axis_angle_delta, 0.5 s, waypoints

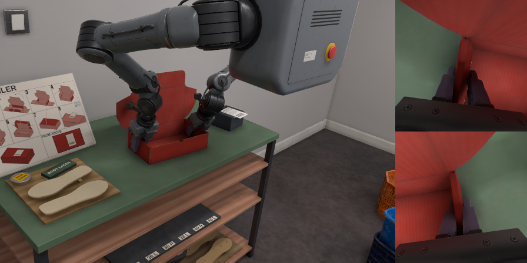R 471 -137 30, 55 -6 -83, -8 -100 1, 13. L 483 119 30, 32 -3 -95, -8 -100 0, 27. Base. Camera -556 872 707, 63 -65 -42, -68 -73 9

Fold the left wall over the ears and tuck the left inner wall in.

right position: -0.1 -0.2 -0.6; rotation: -0.51 -0.71 -0.49 1.4; gripper: 0.0
left position: -0.8 1.0 -0.5; rotation: 0.97 0.23 -0.10 2.2; gripper: 1.3
base: 0.0 0.0 0.0
